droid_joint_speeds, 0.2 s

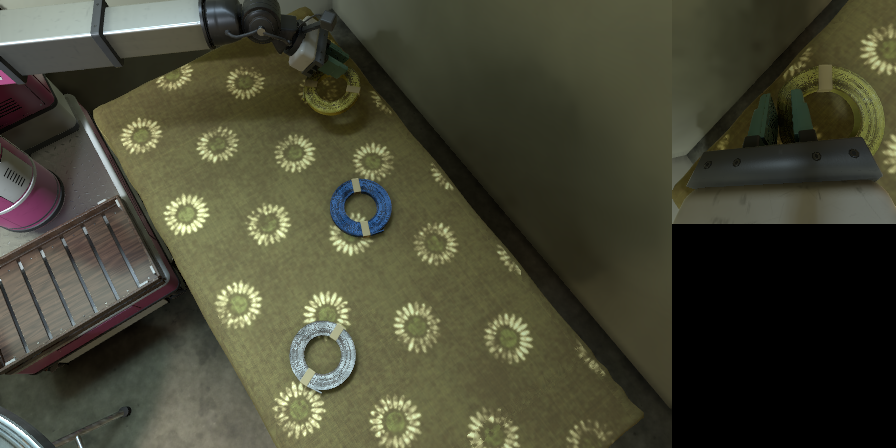R joints -63 92 174 159 -15 -40 -161, 435 890 844, 52 62 -59, 77 -64 0, 20. Camera 944 543 1571, -28 19 -94, 55 84 1

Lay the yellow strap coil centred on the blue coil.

[0.19, 0.05, 0.023, 0.023, 0.01, -0.06, -0.01, 0.84]
